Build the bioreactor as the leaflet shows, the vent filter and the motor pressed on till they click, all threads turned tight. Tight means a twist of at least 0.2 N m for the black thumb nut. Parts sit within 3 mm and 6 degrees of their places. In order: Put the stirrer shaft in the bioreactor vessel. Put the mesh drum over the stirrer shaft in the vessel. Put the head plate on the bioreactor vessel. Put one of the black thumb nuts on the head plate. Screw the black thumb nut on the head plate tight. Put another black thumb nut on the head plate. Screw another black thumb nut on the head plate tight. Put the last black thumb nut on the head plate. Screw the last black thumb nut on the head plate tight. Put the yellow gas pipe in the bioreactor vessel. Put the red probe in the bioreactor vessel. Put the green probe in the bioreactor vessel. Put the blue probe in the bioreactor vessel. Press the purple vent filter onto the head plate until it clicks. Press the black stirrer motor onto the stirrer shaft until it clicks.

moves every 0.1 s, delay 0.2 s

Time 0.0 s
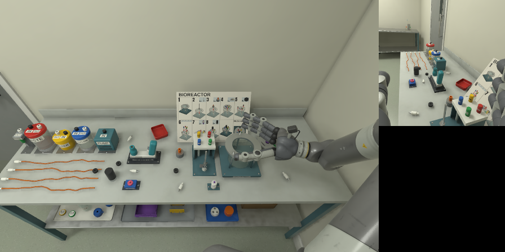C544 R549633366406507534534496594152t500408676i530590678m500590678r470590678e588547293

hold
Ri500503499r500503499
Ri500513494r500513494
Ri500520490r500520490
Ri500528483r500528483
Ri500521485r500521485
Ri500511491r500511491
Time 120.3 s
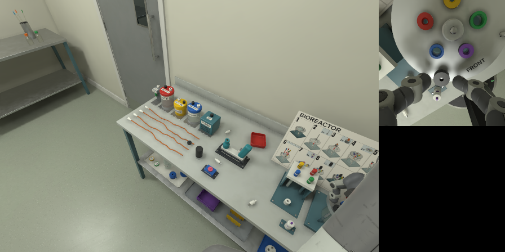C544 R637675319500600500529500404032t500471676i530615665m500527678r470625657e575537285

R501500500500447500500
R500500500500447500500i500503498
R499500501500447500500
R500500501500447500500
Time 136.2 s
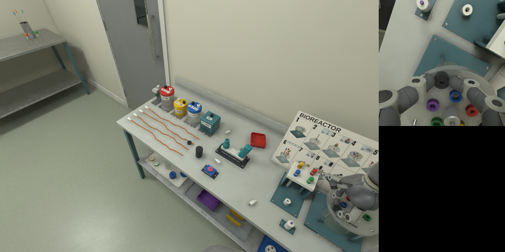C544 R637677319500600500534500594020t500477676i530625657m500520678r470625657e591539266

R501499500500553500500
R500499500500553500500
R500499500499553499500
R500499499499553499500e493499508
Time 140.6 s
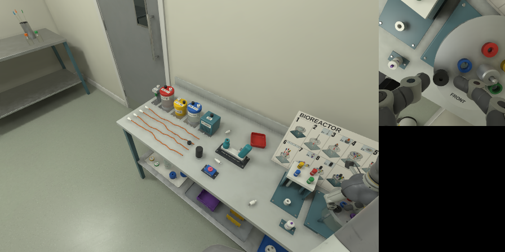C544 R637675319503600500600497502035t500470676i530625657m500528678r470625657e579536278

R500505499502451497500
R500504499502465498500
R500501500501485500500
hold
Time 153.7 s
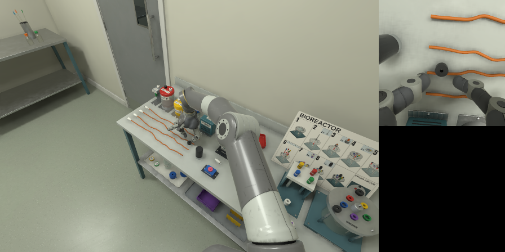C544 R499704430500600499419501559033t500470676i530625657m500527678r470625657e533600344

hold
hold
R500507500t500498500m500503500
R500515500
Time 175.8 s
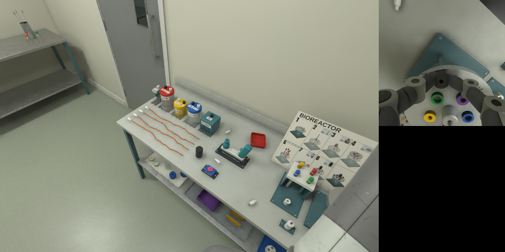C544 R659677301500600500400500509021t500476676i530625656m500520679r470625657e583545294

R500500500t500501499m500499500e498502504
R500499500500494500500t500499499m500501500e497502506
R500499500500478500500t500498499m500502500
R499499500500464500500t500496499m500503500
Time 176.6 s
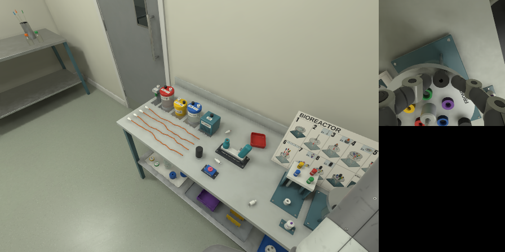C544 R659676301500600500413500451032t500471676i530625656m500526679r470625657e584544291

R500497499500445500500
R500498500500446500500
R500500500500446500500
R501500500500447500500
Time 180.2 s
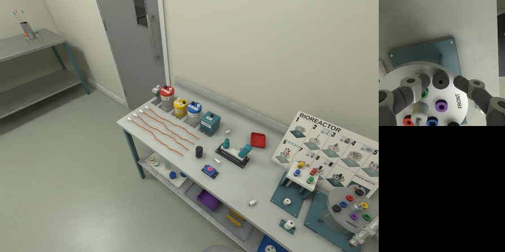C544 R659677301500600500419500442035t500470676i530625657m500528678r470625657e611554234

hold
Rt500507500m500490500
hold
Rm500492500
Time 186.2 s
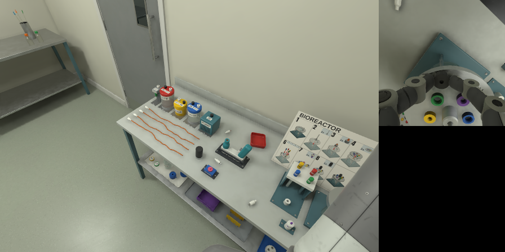C544 R659677301500600500400500508020t500477675i530625657m500520678r470625657e583545294

R499497500t500500501m500498500e497501503
R499496500500497500500t500501500m500499500e496501506
R499496500500483500500t500500499m500500499e498499501
R500498500500468500500t500499499m500501499
R500499499500459500500t500497500m500503500
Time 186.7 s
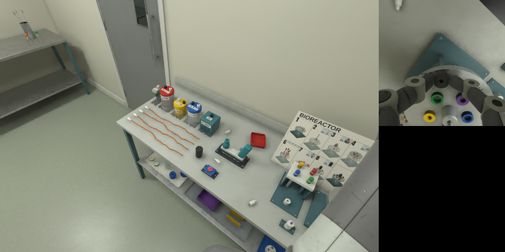C544 R659677301500600500400500506022t500475676i530625657m500521679r470625657e582545295

R500498499500451500500t500496500m500504500
R500497499500446500500t500496500m500506500
R500497500500444500500
R500498500500444500500t500498500m500503500
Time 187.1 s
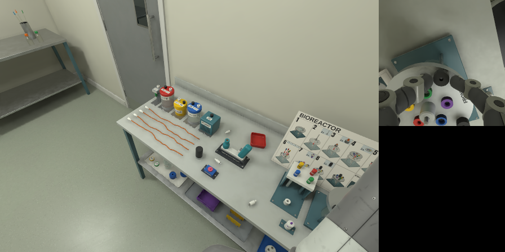C544 R659676301500600500421500439028t500473676i530625657m500524678r470625657e584542288

R500498500500446501500e508497481
R501499500500447501500
R501500500500447500500
R500500500500446500500
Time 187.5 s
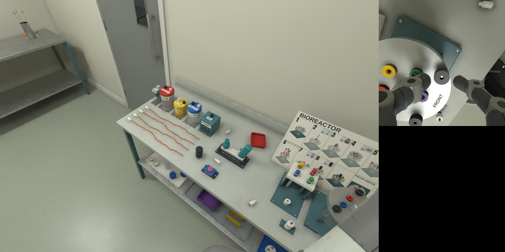C544 R659674301500600500494500400034t500471676i530625657m500528678r470625657e587541281

R500499500501446500500
R501499500501447500500
R500500500500447500500
R499501501500447500500
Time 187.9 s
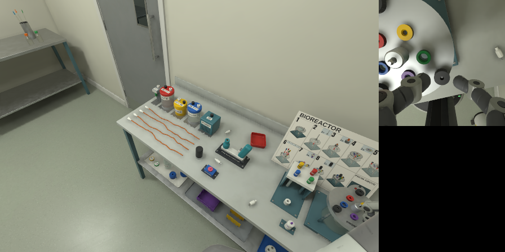C544 R659674301500600500563500422034t500471676i530625657m500528678r470625657e589540276

R500500500500447500500
R500500500500447500500e508501485
R500500500500447501500
R500500500500447501500
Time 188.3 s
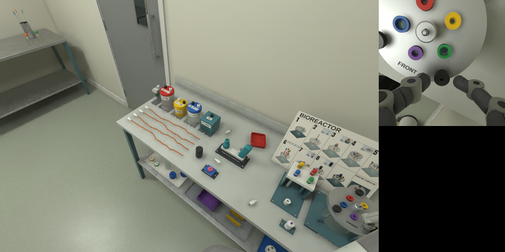C544 R659674301501600500600499504034t500471676i530625657m500528678r470625657e592540269

R500500501500447500500
R499500500500447500500
R499500500500447500500
R500500500500447500500
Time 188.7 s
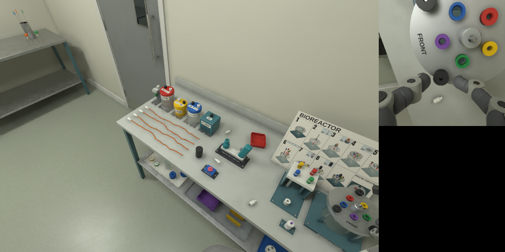C544 R659674301500600500564500577034t500471676i530625657m500528678r470625657e595541264

R500500500500447500500
R500500500500447500500e507503484
R499500499500447500500
R500500499500447500500
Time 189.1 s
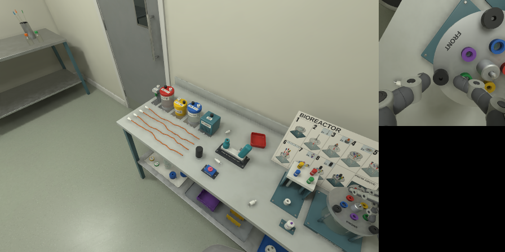C544 R659674302500600500497500600034t500471676i530625657m500528678r470625657e596541260

R500500500500447500500
R500500500500447500500
R500500499500447501500
R500502499500449501500e511508482
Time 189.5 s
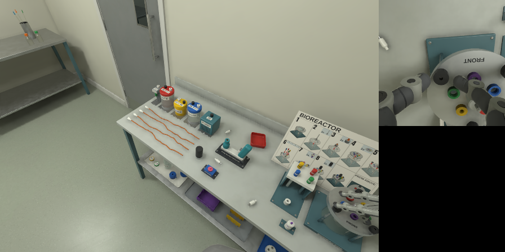C544 R659674301500600500418500557034t500471676i530625657m500528678r470625657e600543252

R500503500500451500500
R500503500500462500500
R500502500500476500500
R500502500500483500500
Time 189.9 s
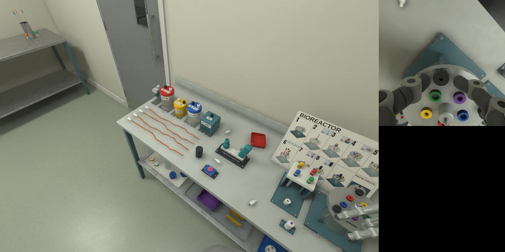C544 R659675301500600500400500491034t500471676i530625657m500528678r470625657e603545247

R500501500500484500500
R499501500500484500500e505505490
R499502500500484500500e514514475
R500502499500485500500e521524463
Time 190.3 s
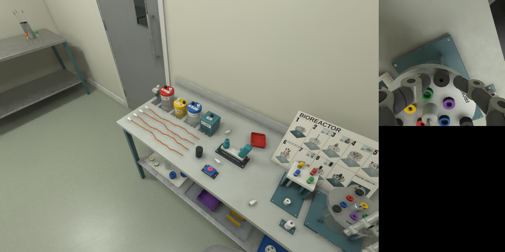C544 R659676301500600500409500459034t500471676i530625657m500528678r470625657e605547244

R501500499500492500500e514519473
hold
R499500502500500500500
hold
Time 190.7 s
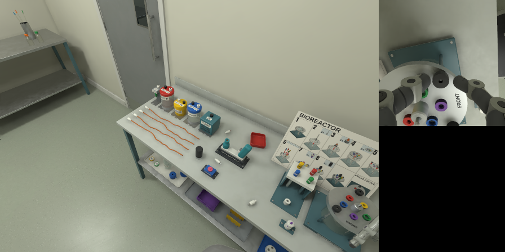C544 R659676301500600500419500442034t500471676i530625657m500528678r470625657e611554233

Rt500507500m500491500
hold
hold
hold
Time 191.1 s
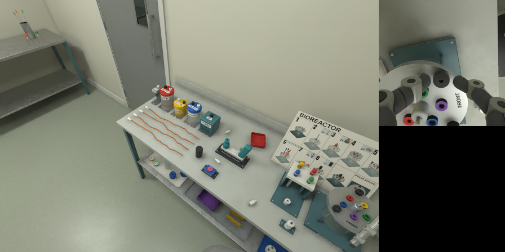C544 R659676301500600500419500442031t500472676i530625657m500526678r470625657e611555233

Rt500505500m500494499
Rt500507500m500492498
Rt500508499m500490497
Rt500509498m500488496
Rt500509497m500487496
Rt500510495m500485494
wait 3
Rt500501500m500497499
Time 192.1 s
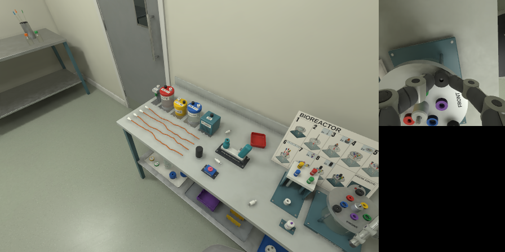C544 R659676301500600500419500442022t500476676i530625657m500521679r470625657e611554233

Rt500502500m500496499
R500501499t500503500m500495499
Rt500505499m500493498
Rt500507499m500491498
Rt500508498m500490497
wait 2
R500502500500514500500e497495507
R500502500500535500500e491486519
R500501500500548500500t500502499m500497499e486482528
R500501500500552500500t500503498m500496498
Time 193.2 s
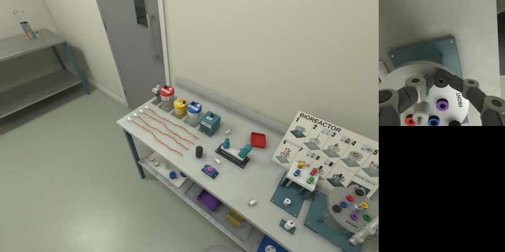C544 R659677301500600500414500449021t500476677i530625657m500520679r470625657e610554234

R500501500500552500500t500504497m500494497
R500501500500551500500t500506497m500492497
R500500500500551500500t500507497m500491497
R500500500500552500500t500508498m500489497
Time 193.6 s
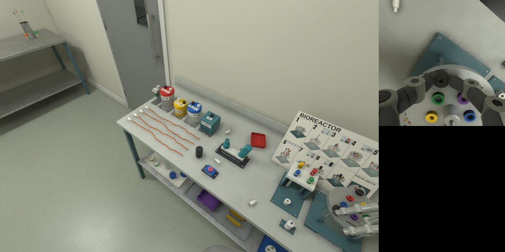C544 R659677301500600500405500532021t500476675i530625657m500520678r470625657e605547245

R500500500500553500500
R500500500499554500500
R499500500500553500500
R499500500500553500500e495496511
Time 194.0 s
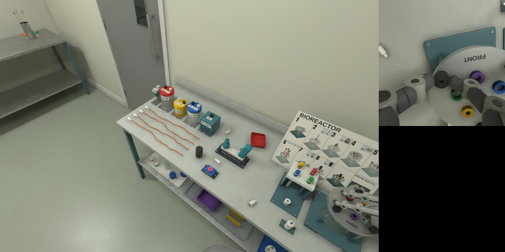C544 R659677301500600500449500586021t500476675i530625657m500520678r470625657e602545251

R500500500500553500500
R500500500500553500500
R500500501500554500500
R500500500500554500500
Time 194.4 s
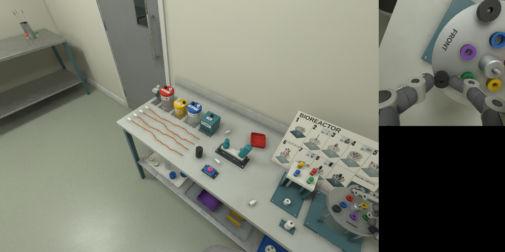C544 R659677301500600500539500592020t500477675i530625657m500520678r470625657e599543258

R500500500500553500500
R500500500500553500500e494499511
R500500500500553500500
R500500500500553499500
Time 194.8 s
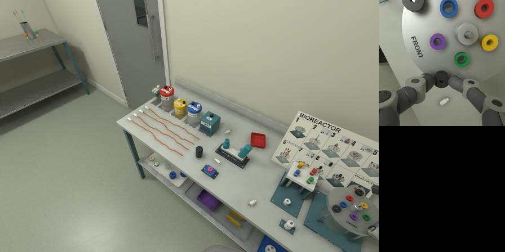C544 R659677301500600500595500532020t500477675i530625657m500520678r470625657e596542264

R500500501499553499500
R500500500500553500500e496499511
R500500500500553500500
R500500500500553500500
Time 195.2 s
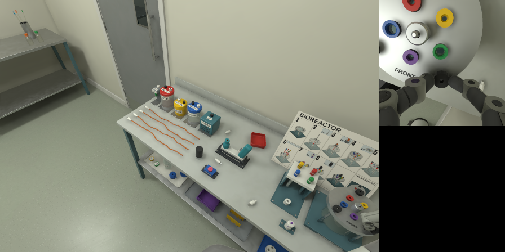C544 R659677301500600500592500461020t500477675i530625657m500520678r470625657e594541269

R500500500500553500500
R500500500500553500500
R500500500500553500500e494501512
R499500500499554500500
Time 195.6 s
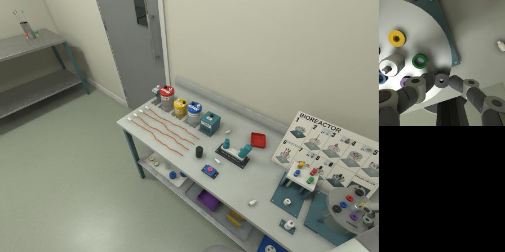C544 R659677301500600500534500406020t500477676i530625657m500520678r470625657e591541274

R499500500499555500500
R500500501500555500500
R500500500500555500500e494502514
R499500500499554500500
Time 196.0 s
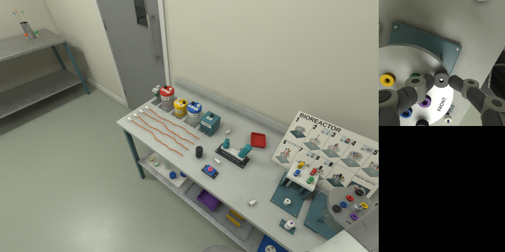C544 R659677301500600500452500412020t500477676i530625657m500520678r470625657e588542281

R499500501499542500500
R500501501500528500500t500501500m500498499
R500501498500522500500t500501501m500497499
R500501498500521500500m500495499
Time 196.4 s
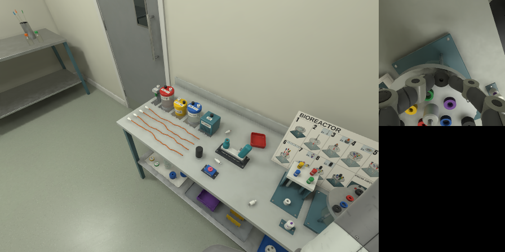C544 R659677301500600500404500471020t500477676i530625657m500520678r470625657e585543287

R499501500499520500500t500503500m500493498e494505516
R500500500499514500500t500505499m500492498e493506517
R500501501500505500500t500507498m500491497
hold
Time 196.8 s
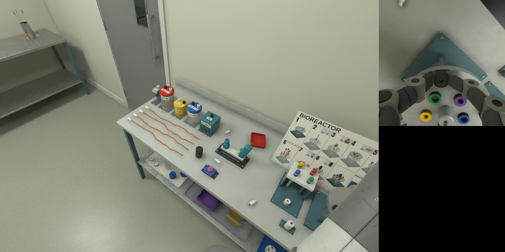C544 R659677301500600500400500506021t500475677i530625657m500520678r470625657e583545294

R500500499
Rt500501499m500499500
Rt500501500
R500499500t500499500m500501500e498502506
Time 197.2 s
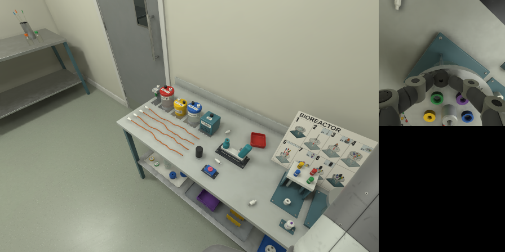C544 R659677301500600500400500508021t500476677i530625657m500520678r470625657e583545294

R500499500500499500500t500498500m500501500e497503508
R500500500500497500500t500497500m500503500e498502505
R500501500500496500500t500496500m500504500e499502504
R500502500500496500500t500495499m500506499e499503505
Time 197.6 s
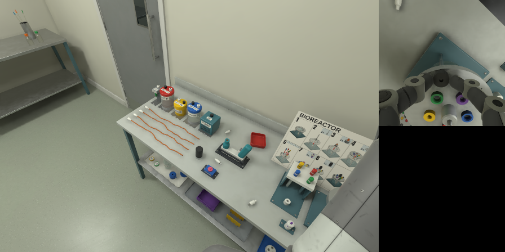C544 R659677301500600500400500507024t500474677i530625657m500522679r470625657e582545296

R500503501500496500500t500497499e499503506
R500504500500497500500t500499499e500503506
R500503499500498500500m500501500
hold
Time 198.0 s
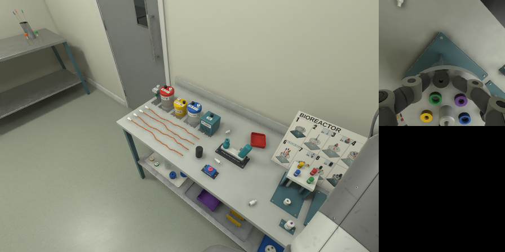C544 R659678301500600500400500501034t500470676i530625657m500527678r470625657e582547299

hold
Rt500505500m500495500
R500501499e498503505
Rm500495500
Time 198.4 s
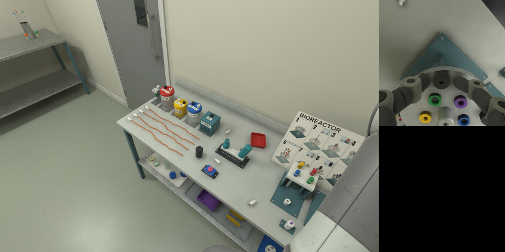C544 R659678301500600500400500499034t500470676i530625657m500528678r470625657e582547299

Rt500505500m500495500
Rt500505500m500495500
Rt500505500m500499500
Rt500506498i500499501m500491497r500499501
Rt500517493i500496503m500473488r500494505
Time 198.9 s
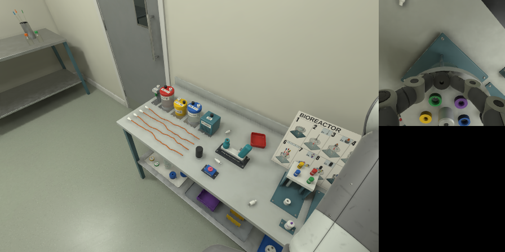C544 R659678301500600500400500499023t500476676i530625657m500522678r470625657e581548300

Rt500521490i500502498m500466483r500502499
Ri500503497
hold
Rt500520492
hold
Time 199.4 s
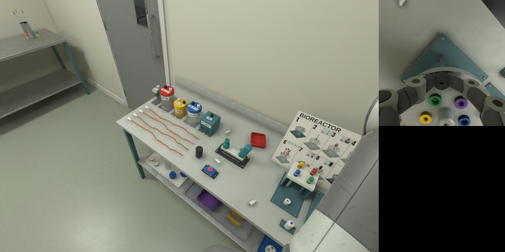C544 R659678301500600500400500499019t500478675i530625657m500520677r470625657e581548300

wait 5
R499500500500512500500
R499500500500524500500
R499501500500528501500e491516528
R499501500500527501500e485529545
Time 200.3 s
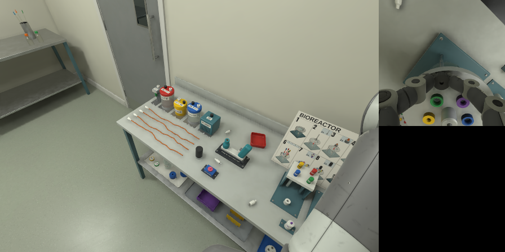C544 R659678301500600500401500517019t500477675i530626655m500520677r470626656e580549302

R500501501500517500500e487524535
hold
R500501500500501500500
hold
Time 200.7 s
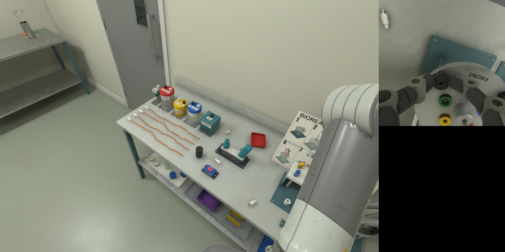C544 R659678301500600500409500541019t500477675i530626655m500519677r470626656e576557314

R500501500500501500500
R500501500500509500500e495517518
R500501500500517501500e489537537
R500500501500519500500e487548542
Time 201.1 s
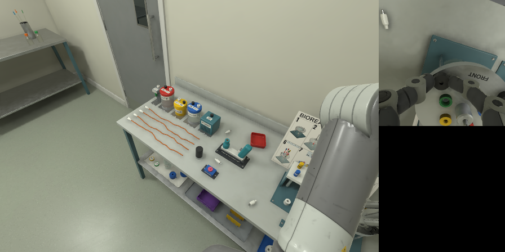C544 R659678301500600500411500546019t500477675i530626655m500519677r470626656e575560319

R500500501500513500500e491536528
R500500501500505500500
hold
hold
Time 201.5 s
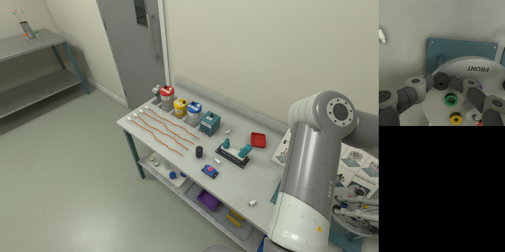C544 R659678301500600500421500562019t500477675i530626655m500519677r470626656e571573329

hold
R500501500500509500500e496525516
R500501500500516500500e493551529
R500500501500518500500e494563529
R500500501500515500500e497553520
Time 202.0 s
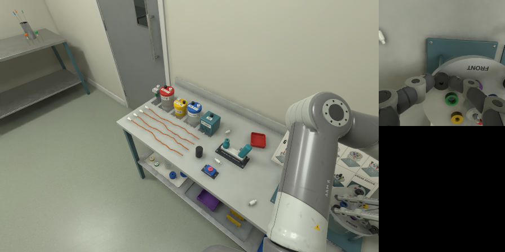C544 R659678301499600500425499566019t500477675i530626655m500519677r470626656e571578333

R500500501500508499500
hold
hold
R500500500500509501500e503531506
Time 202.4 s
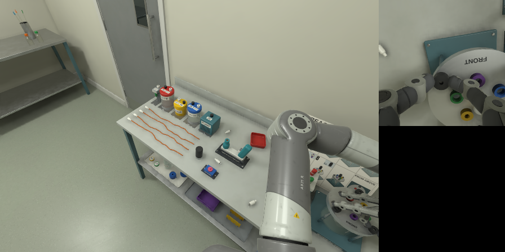C544 R659678301500600500438500579019t500477675i530626655m500519677r470626656e569598341

R500500500500516501500e504560510
R500500501500518500500e506567506
R501500501501515499500
R502500501501508499500e504526499
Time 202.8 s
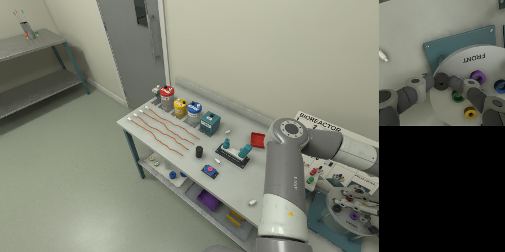C544 R659678301499600499448500585019t500477675i530626655m500519677r470626656e570611343

hold
hold
R502500501
Rt500512496m500482493
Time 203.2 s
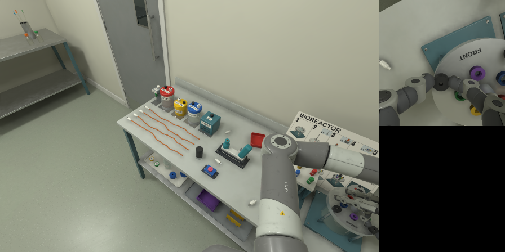C544 R659678301500600500460500592019t500477675i530626655m500519677r470626656e571625344

R502499501t500501500m500498500e503504499
R502498501500495500500t500499500m500501500e505506498
R502498501502484501500t500498500m500502500e505493500
R501499501503475502500t500497499m500503499
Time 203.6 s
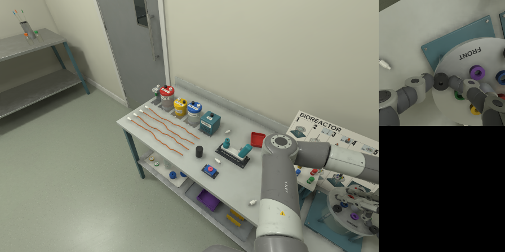C544 R659677301500600500459500591021t500475676i530626655m500520677r470626656e571624344

R500499500503472502500t500497499m500504499
R500500500502472503500m500503500
R501502499502473503500
R501503499502478502500t500499500i500499501m500502501r500499501
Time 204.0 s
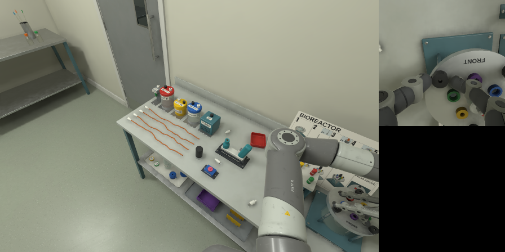C544 R659677301496600504429495570028t500472675i530626655m500523677r470626656e573618343

R500502499501489501500m500503501
hold
hold
R500499500t500502500i500499501m500497500
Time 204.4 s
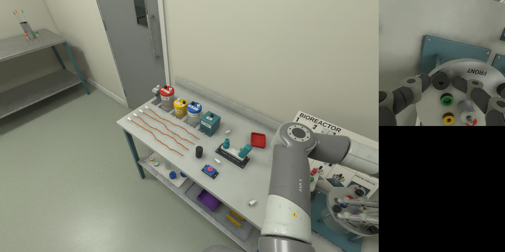C544 R659678301492600504413491549032t500471675i530626656m500526678r470625656e576610341

R500498499t500509500m500496500
Rt500505500m500496500
Rm500496500
Rt500498500m500496500
Rt500500501m500499500
